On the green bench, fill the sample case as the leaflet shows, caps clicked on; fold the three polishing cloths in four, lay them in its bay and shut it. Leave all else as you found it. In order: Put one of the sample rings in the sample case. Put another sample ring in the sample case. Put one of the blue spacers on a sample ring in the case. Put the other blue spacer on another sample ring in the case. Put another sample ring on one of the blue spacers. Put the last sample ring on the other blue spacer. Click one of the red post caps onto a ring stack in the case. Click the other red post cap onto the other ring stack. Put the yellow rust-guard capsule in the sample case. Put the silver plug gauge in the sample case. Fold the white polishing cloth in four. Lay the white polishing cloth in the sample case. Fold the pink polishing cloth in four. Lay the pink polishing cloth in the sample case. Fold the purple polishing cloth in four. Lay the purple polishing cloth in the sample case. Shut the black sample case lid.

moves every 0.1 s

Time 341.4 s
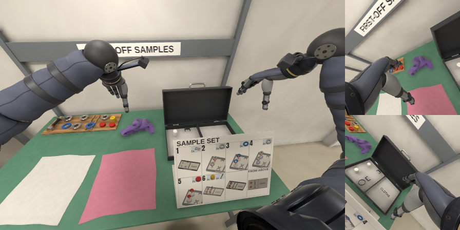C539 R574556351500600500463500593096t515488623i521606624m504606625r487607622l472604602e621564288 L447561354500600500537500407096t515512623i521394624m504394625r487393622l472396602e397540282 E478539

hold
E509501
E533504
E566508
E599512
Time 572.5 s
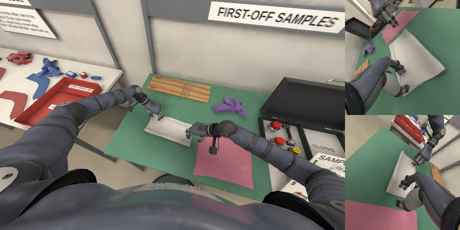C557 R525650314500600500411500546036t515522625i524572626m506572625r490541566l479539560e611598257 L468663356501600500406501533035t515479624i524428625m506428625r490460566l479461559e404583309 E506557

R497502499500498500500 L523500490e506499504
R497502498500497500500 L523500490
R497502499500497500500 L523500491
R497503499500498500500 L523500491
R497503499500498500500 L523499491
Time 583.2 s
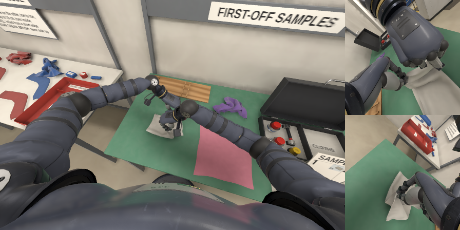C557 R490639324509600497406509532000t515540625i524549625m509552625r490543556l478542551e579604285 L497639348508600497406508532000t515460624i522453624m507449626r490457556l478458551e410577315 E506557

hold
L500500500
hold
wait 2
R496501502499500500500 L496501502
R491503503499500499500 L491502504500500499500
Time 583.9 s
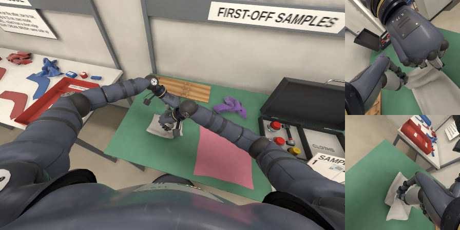C557 R489639324508600497406509532000t515540625i524549625m509552625r490543556l478542551e578604286 L496639348508600496406508532000t515460624i522453624m507449626r490457556l478458551e410577315 E506557

R486504505 L486504505500500498500e492499497
R483505506500500498500 L483505506500500498500
R480507507499500498500 L480506508500500498500
R479509507499500498500 L479508508500500498500
R479510507 L480510508500500498500
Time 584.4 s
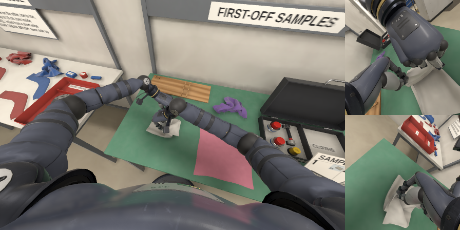C557 R480643327512599495406513532000t515540625i524549625m509552625r490543556l478542551e568604290 L487642352511599496406512532000t515460624i522453624m507449626r490457556l478458551e405578312 E506557

R479511507500501498500 L480512507499501498500
R480512508 L480512507499500498500
R481513507500500499500 L481514507
R482515506499500499500 L483515507500500499500
R483516506500500499500 L484516505
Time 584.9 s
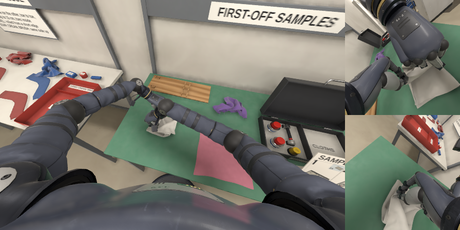C557 R470649331514599494407516532000t515541625i524549625m509552625r490543556l478542551e556604292 L478649356514599495407515532000t515460624i522453624m507449626r490457556l478458551e404582310 E506557

R484518506500500499500e483495506 L485518505500500499500
R486519505500500499500e486491509 L486519505500500498500
R489517504e489491509 L489517504
R491515503e492492507 L492515503500500500500
R495512502e495494506 L496512502
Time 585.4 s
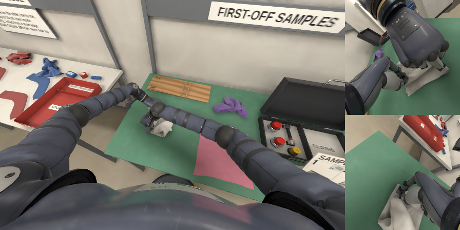C557 R462659334516598494407518532000t515541625i524549625m509552625r490543556l478542551e548600296 L470659358517598495407518532000t515460624i522453624m507449626r490457556l478458551e407586308 E506557

R497508501e497496504 L497508501
R499504500500500500500 L498504500
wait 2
R500500500
hold
Li498511495
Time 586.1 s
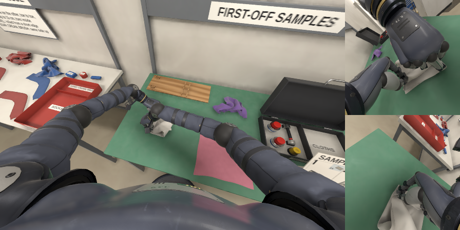C557 R461661334516598494407518532000t515541625i524549625m509552625r490543556l478542551e547599297 L469661358516599495407517533000t515460624i522453624m507449626r490457556l478458551e408587308 E506557

Rt502519491i497495497m497493495r500499502l500499501 Lt502483493i500503499m499507495r500501502l500501501
Rt500498498i500510501m499507499r500499503l501498505 Lt500504499i502489501m499491498r500501504l501501502
Rt500482500i501520501m498517500r500498508l501498507 Lt499517500i502478501m499483499r501503507l501502507
Rt501479500i501521500m499518500r500499505l501498506 Lt499521501i502477500m499483499r500502508
Ri499516499m499515501l500499504 Li500483500m500485501l500501505
